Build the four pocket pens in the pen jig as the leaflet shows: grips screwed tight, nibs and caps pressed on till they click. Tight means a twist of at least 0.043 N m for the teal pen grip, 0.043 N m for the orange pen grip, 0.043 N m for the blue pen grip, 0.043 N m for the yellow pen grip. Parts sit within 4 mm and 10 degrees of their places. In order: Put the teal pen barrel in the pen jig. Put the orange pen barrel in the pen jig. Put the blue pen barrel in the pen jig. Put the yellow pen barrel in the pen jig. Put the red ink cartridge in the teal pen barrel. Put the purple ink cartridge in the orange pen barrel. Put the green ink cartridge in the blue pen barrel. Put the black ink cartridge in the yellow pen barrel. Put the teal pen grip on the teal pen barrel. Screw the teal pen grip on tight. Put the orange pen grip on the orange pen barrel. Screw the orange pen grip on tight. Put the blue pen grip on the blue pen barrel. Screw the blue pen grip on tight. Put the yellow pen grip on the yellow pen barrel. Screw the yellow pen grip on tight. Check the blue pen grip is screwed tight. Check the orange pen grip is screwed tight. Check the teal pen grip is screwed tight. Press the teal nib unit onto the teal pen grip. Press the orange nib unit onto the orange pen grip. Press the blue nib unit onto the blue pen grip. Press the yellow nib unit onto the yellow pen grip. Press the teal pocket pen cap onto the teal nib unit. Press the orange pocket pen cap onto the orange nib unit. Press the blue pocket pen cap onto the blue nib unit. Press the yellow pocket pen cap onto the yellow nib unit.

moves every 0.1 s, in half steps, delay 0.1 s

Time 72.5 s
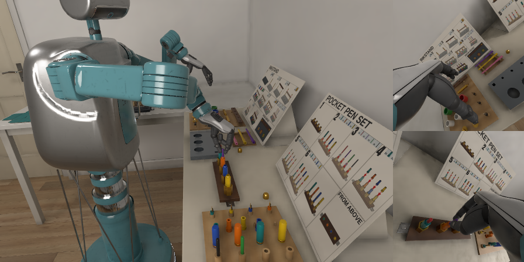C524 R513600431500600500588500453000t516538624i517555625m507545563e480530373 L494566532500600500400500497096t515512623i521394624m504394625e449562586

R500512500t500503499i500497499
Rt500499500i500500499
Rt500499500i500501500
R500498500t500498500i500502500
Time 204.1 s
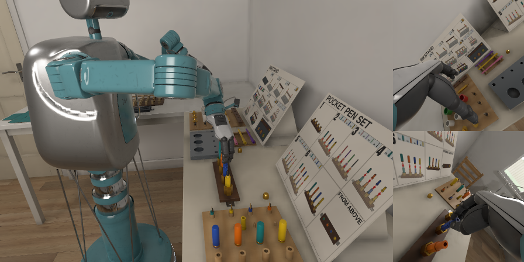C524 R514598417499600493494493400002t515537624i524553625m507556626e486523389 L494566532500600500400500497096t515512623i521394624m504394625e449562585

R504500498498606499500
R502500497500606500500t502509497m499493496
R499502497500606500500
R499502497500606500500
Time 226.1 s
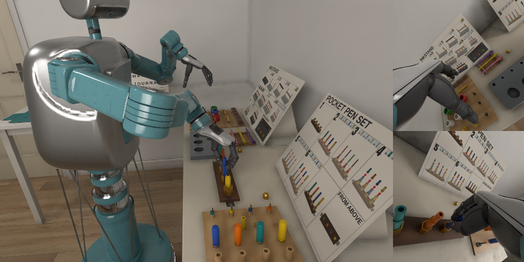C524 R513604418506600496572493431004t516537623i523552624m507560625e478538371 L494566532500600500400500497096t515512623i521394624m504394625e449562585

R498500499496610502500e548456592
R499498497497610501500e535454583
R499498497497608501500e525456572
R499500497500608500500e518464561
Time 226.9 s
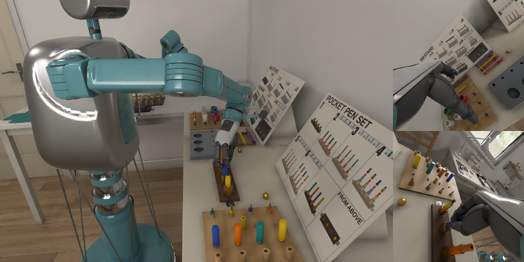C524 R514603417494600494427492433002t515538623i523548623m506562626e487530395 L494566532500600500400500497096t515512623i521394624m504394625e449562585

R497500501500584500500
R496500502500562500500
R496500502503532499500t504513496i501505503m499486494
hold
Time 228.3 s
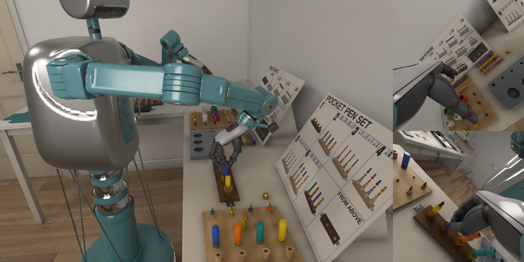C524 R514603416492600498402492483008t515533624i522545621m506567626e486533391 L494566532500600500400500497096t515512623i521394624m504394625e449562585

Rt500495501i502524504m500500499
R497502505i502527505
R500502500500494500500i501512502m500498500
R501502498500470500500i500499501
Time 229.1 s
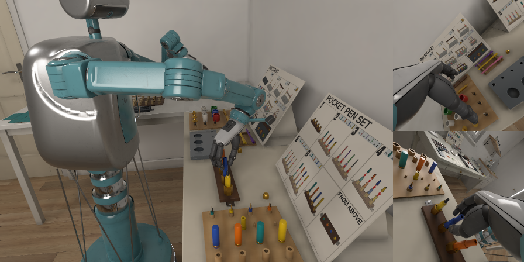C524 R514603417494600495429492430023t515528625i524566625m506566625e487530394 L494566532500600500400500497096t515512623i521394624m504394625e449562585

R497500501500392500500e498460492
R497500501500392500500
R497500501500392500500
R497500501500394500500
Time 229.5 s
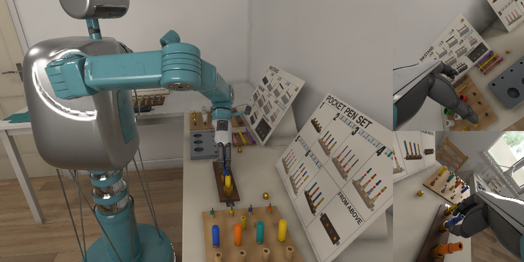C524 R513603417500600492503492400023t515528625i524566625m506566625e486522391 L494566532500600500400500497096t515512623i521394624m504394625e449562585

R497500498500394500500
R497500498502392501500e474478437
R496500500502392501500e462504406
R497500501503394499500e447522388
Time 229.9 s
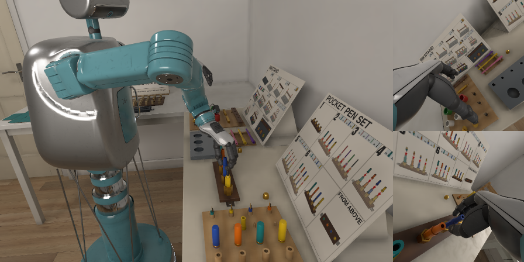C524 R513603417505600494574493434023t515528625i524566625m506566625e481518377 L494566532500600500400500497096t515512623i521394624m504394625e449562586

R498500499503394499500e426540376
R499500497503392499500e403552372
R500500496501392498500t500503500i500497500m500497500e397542390
R502500492501394498500t500505500i500495500m500496500e410520423
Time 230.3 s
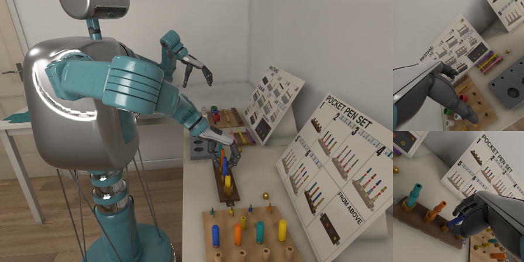C524 R512603417507600500599493508021t515529625i524565625m506565625e462526352 L494566532500600500400500497096t515512623i521394624m504394625e449562585

R501502494502398501500t500505500i500495500m500496500e437496452
R503500495503414499500t500505500i500495500m500496500
R505498496504434500500t500505500i500495500m500501500e499462502
R505496499503462499500t500505500i500494500
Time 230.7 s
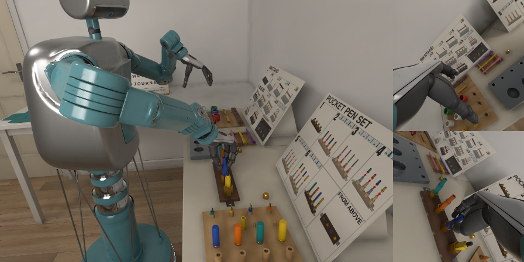C524 R512604417505600505574493567011t515535625i524559626m506562625e455522347 L494566532500600500400500497096t515512623i521394624m504394625e449562585

Rt500500499i500494500
Rt500503499i499498499m500498500
Rt501507497i499498498m500495499
Rt501510497i499498498m500495498
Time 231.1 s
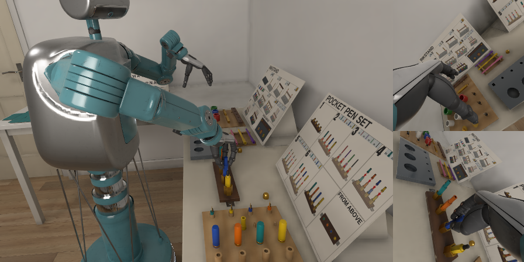C524 R513603417505600505570492571007t515536624i524555625m506562625e455521347 L494566532500600500400500497096t515512623i521394624m504394625e449562585

hold
R500500500500502500500t500509497i499497499m500495498
R499502502499524502500t500511497i499496499m500494498
R499502502499550502500
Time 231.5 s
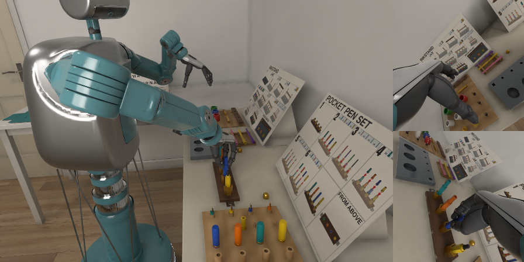C524 R512603417505600505575493566005t516538624i524554625m506562625e455523347 L494566532500600500400500497096t515512623i521394624m504394625e449562585

R500500500500576500500t500511496i499496498m500493497
R503498499499592497500t501514495i499495498m499491497
R504498500499602497500t502512496i499497499m499492497
R504498500499608497500t503511496i500499500
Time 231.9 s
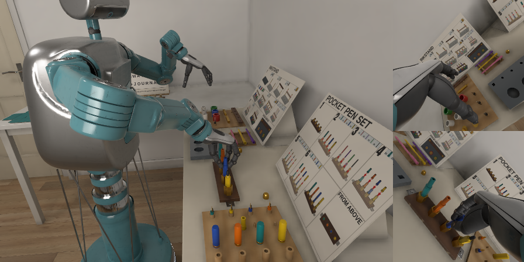C524 R512603417507600501599493508003t514539624i523551623m506563626e460533350 L494566532500600500400500497096t515512623i521394624m504394625e449562585

R505500499498610499500t502512496m500490496
R504500498498610499500t503514495m500488495e577524591
R502500497497610501500t502515494e573502597
R502502497496610502500t502514495m499488495e567476601
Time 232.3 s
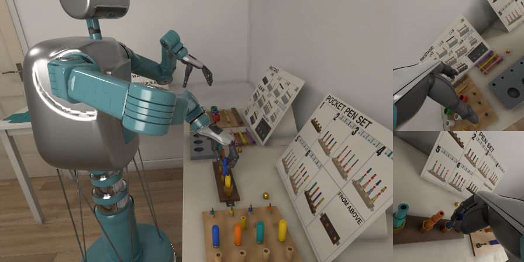C524 R513603418506600496574493433002t515539624i523550623m507564626e476537368 L494566532500600500400500497096t515512623i521394624m504394625e449562585

R500502496496610502500e556458599
R500500496497610501500t501514494m498487494e542452591
R500500493497610501500e529454581
R500500493499610502500t502514494m499485493e520464569
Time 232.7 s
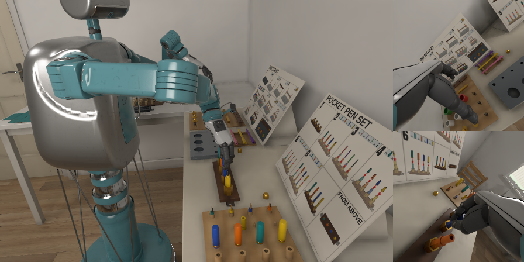C524 R514603418501600492502492400000t515541623i522547622m506564626e486528388 L494566532500600500400500497096t515512623i521394624m504394625e449562585

R497498494499610502500t502514495i501506502
R495498493499610502500e504520521
R494502494501610503500i502510504m500484493e502514513
R494502494500610500500e500512500
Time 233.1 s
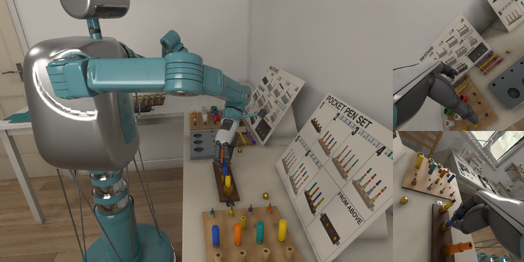C524 R515603417494600494429492430000t513541623i521544620m505564626e488529396 L495566532500600500400500497096t515512623i521394624m504394625e449562585

R494502494500598500500i503513506m500484493
R491502495502580501500
R490502497502550501500
Rt507514495i503514506m499483492
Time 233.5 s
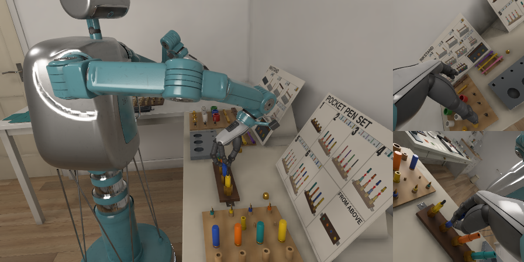C524 R515603416492600498402492480000t510541623i521543620m506564626e487532392 L494566532500600500400500497096t515512623i521394624m504394625e449562585

R492502502
Rt509515495
Rt508514495i503513505m500485493
R492500502t503506498i501505502m501493497
Rt499500500i500501500m501500500
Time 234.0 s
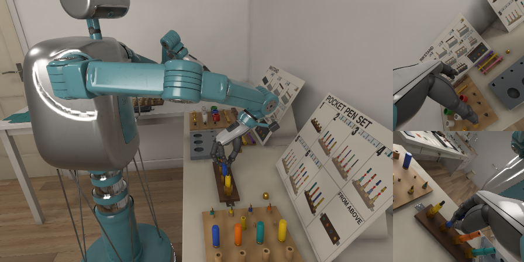C524 R515603417492600498402492482000t510541623i521543620m505564626e487532392 L494566532500600500400500497096t515512623i521394624m504394625e449562585

Rt500499500m500501500
Rt501499500i501503501m499502500
Rt502499500i501505502m499503500
Rt502497500i501507502m500504500
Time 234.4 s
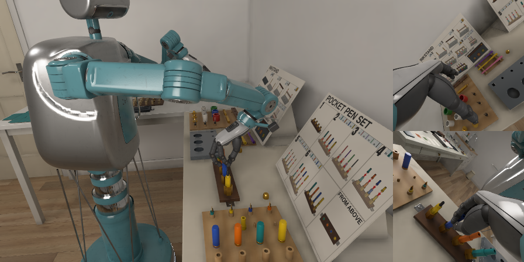C524 R514603416492600498402492482001t509538623i521542619m505566626e487532392 L494566532500600500400500497096t515512623i521394624m504394625e449562585

Rt504490500i503518504m501505499
Rt505491501i503521506m501502500
Ri504531508m501499500
Rt502499501i503531507m501496500
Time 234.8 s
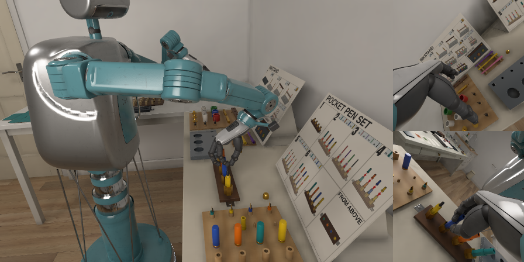C524 R515602416493600498402492482015t514529624i522548619m506570626e487531392 L494566532500600500400500497096t515512623i521394624m504394625e449562585

R494492503i502533507m501495500
R491474504t501500500i502532506
R497458501t501500500i501508502
R501454498500498500500i500489500
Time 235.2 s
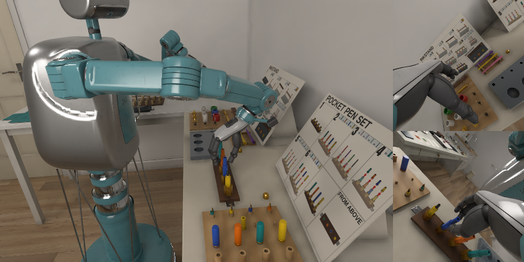C524 R513597417492600498402492482029t515529624i524580626m507565626e486529390 L494566532500600500400500497096t515512623i521394624m504394625e449562585

R501460494500486500500i500485500
R502470489500472500500
R503480483500464500500i500495499
R503488479500464500500e497470501
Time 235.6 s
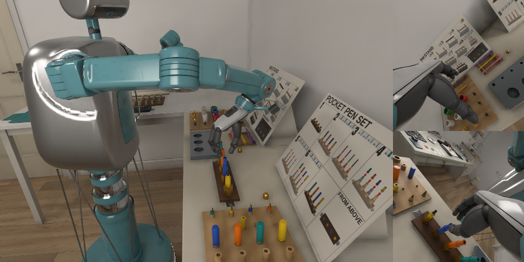C524 R514590415493600497407492465021t515529625i524565626m507565626e486524390 L494566532500600500400500497096t515512623i521394624m504394625e449562585

R505492475500464500500e496466500
R503494474500462500500e498476496
R503496474500462500500
R503496474500464500500
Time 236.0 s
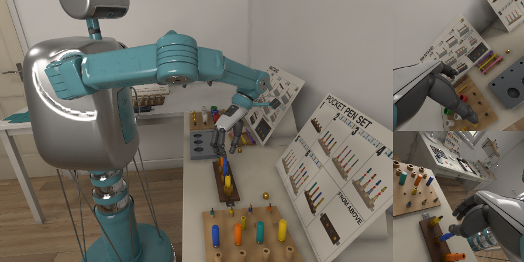C524 R515589409494600495420492440021t515529625i524564625m507565626e485518388 L494566532500600500400500497096t515512623i521394624m504394625e449562585

R503496474500464500500
R502498473500462500500
R502500473500464500500
R503500474500464500500
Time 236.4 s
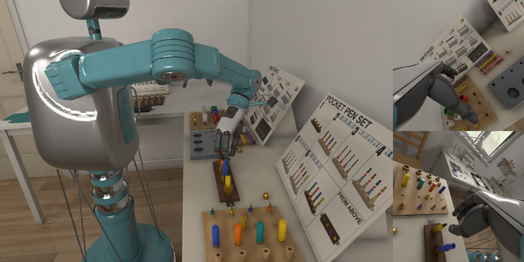C524 R515588403495600494440493421021t515529625i524564625m507565626e483516384 L494566532500600500400500497096t515512623i521394624m504394625e449562585

R503502474500464500500
R503502474500462500500
R502502473500464500500
R502502473500464500500
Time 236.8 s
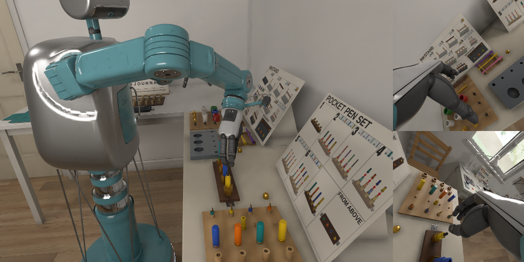C524 R516589397497600493464493407021t515529625i524564625m507565626e481513379 L494566532500600500400500497096t515512623i521394624m504394625e449562585

R503502474498464499500
R503502474500462500500
R502504473500462500500
R503504474500464500500
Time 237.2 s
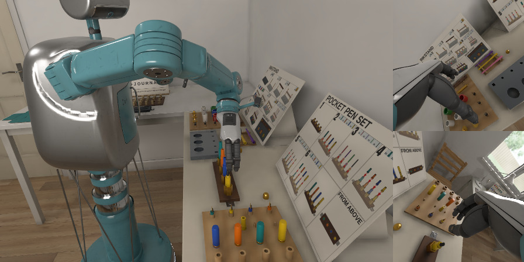C524 R516589392499600492492492401021t515529625i524564625m507565626e477512372 L494566532500600500400500497096t515512623i521394624m504394625e449562585

R503504474500464500500
R502504473500464500500
R502506473500464500500
R503506474500464500500e469514454 Le498500499
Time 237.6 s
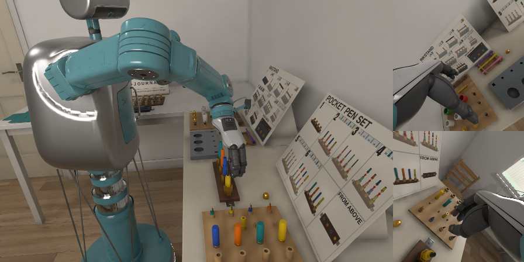C524 R517590386501600492519492402021t515529625i524564625m507565626e472511365 L494566532500600500400500497096t515512623i521394624m504394625e449562585

R503506474500462500500e464530450
R502508473500462500500e459538447
R503508474501464498500e456534449
R503508474501464498500e454530455
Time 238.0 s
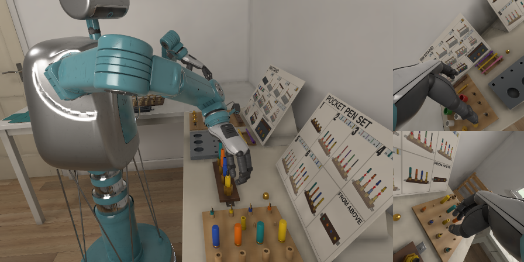C524 R518592380503600493546492411021t515529625i524564625m507565626e463518354 L494566532500600500400500497096t515512623i521394624m504394625e449562585

R503508474500464500500e450522455
R502510473500464500500
R502512476501462498500
R502510476501462498500e447524467
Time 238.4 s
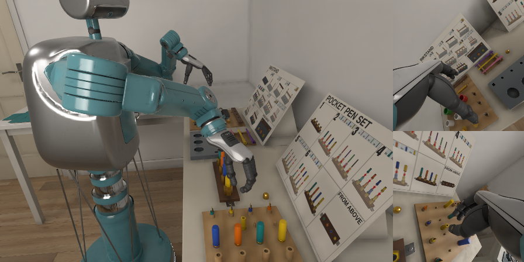C524 R519594375505600494569492428021t515529625i524564625m507565626e452522345 L494566532500600500400500497096t515512623i521394624m504394625e449562585

R502512476500464500500
R502516476500464500500
R502518480501464498500
R500520484501464498500
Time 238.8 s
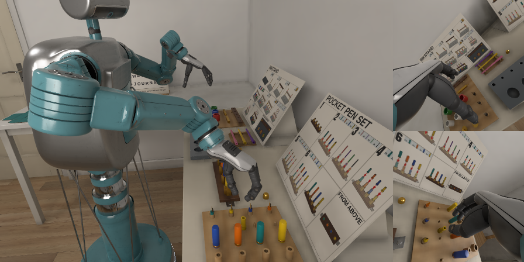C524 R519597370507600496586492449021t515529625i524564625m507565626e442526340 L494566532500600500400500497096t515512623i521394624m504394625e449562585

R502524489500472500500
R500526496502484501500
R500520500
hold
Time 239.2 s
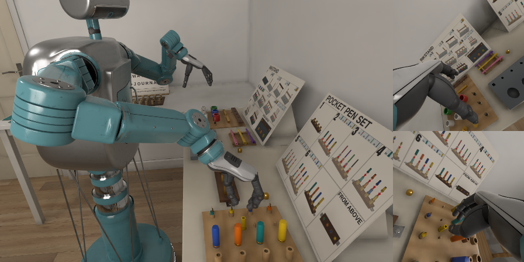C524 R519602369507600497592493462021t515529625i524564625m507565626e439528339 L494566532500600500400500497096t515512623i521394624m504394625e449562585

hold
R498516499
R499532497
R501540498
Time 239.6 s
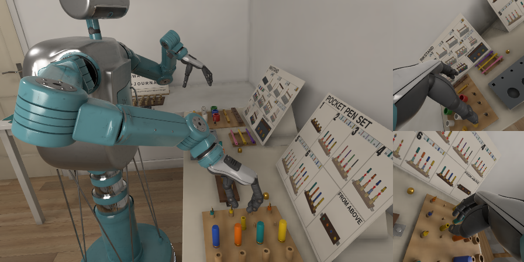C524 R519606369507600497592493462021t515529625i524564625m507565626e440528339 L494566532500600500400500497096t515512623i521394624m504394625e449562585

R501542498t500503500i500498500m500496500
R500540500t500505500i500496500m500494500e509522505
R500532500t500505500i500496500m500494500e505522503
R498518499t500505500i500495500m500494500e503512502
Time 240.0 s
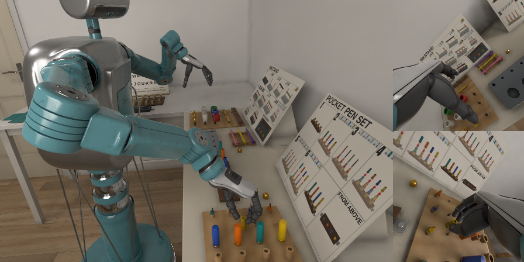C524 R519614368507600497592493461012t515533625i524561625m507559626e442532340 L494566532500600500400500497096t515512623i521394624m504394625e449562585

Rt500505500i500495500m500494500
Rt500505500i500495500m500494500
R500500500t500500499i500495500m500499499
Rt500502499i499499500m499497499
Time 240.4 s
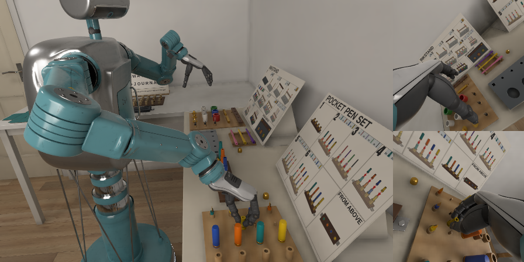C524 R519614368507600497592493461005t515535625i525556626m507555626e442532340 L494566532500600500400500497096t515512623i521394624m504394625e449562585

Rt500507498i499499499m499496498
Rt501512497i499498499m499494498
R499498502t501510498i499497499m500496498
R499484502t500508498
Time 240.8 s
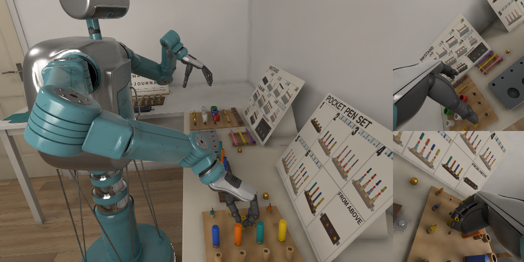C524 R519614368507600497592493461002t515538624i524557626m506553626e442532340 L494566532500600500400500497096t515512623i521394624m504394625e449562585

R500468504500498500500i499495498m500496498
R497460517498494499500
R495458529500486500500
R494460534500476500500
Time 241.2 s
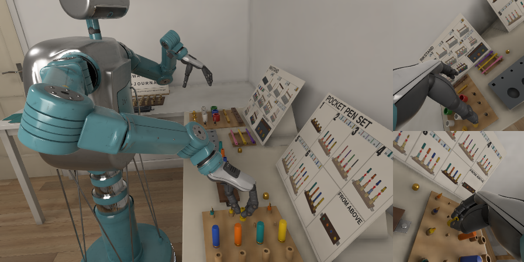C524 R518607372507600497594492466002t515538625i524557625m506553625e440531339 L494566532500600500400500497096t515512623i521394624m504394625e449562585

R494466534500468500500
R494470534500464500500
R493470535500462500500
R495470536500462500500
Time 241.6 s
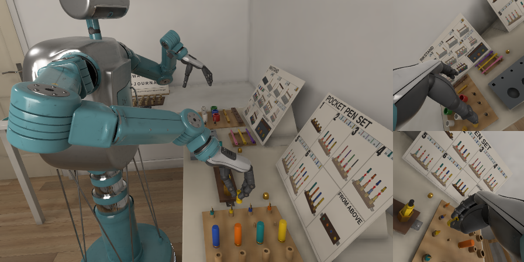C524 R517599380508600499599492492002t515538625i524557625m506553625e436529338 L494566532500600500400500497096t515512623i521394624m504394625e449562585

R494472538500462500500
R492472537500462500500
R492474537502464501500
R494474538502464501500
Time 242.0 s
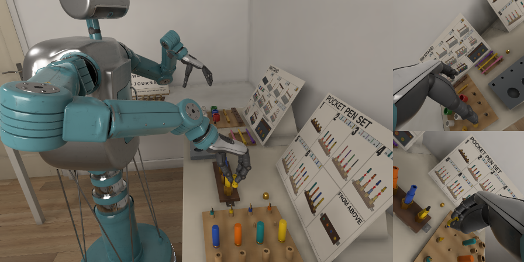C524 R516593388508600501598492520002t515538625i524557625m506553625e434528337 L494566532500600500400500497096t515512623i521394624m504394625e449562585

R495476541500462500500
R494478543500462500500
R492482542500462500500
R493488540500464500500
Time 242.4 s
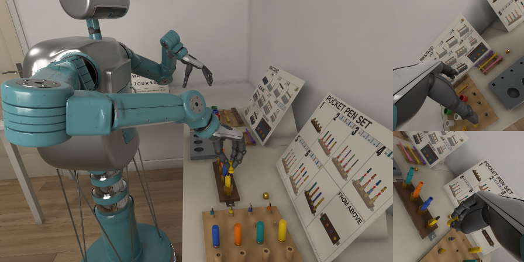C524 R514589397507600503588492547002t515538625i524557625m506553625e436527338 L494566532500600500400500497096t515512623i521394624m504394625e449562585

R494494538502468501500e523488509
R495508525502478501500e518492508
R497520510500488500500m500498499e510498503
R499516502
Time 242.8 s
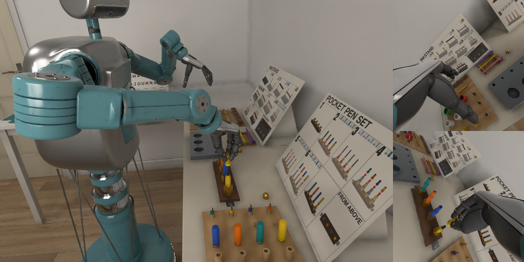C524 R513590403506600504579492561002t515538625i524557625m506553625e440525339 L494566532500600500400500497096t515512623i521394624m504394625e449562585

R501506498
hold
hold
hold
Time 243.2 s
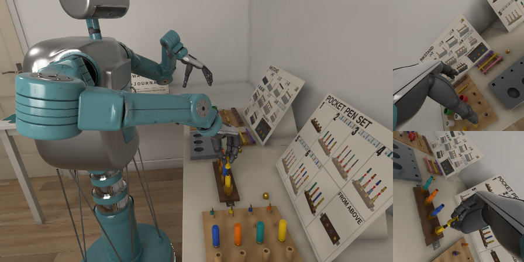C524 R513591403506600505579492561002t515538624i524557625m506553626e440525339 L494566532500600500400500497096t515512623i521394624m504394625e449562585

R501504498501500503500
R501508498500500504500
R501510498
R500510500
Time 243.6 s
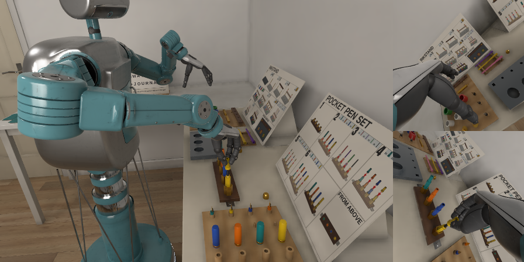C524 R514592402504600505579494561002t515538624i524557625m506553626e441526339 L494566532500600500400500497096t515512623i521394624m504394625e449562585

R500510500
R500510500
R500508500
R500508500
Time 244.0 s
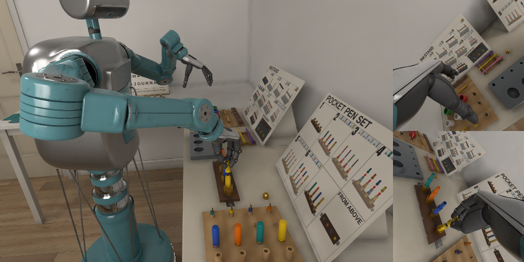C524 R514594402504600504579494561002t515538624i524557625m506553626e441526340 L494566532500600500400500497096t515512623i521394624m504394625e449562585

R500508500
R500510500
R500510500
R500510500
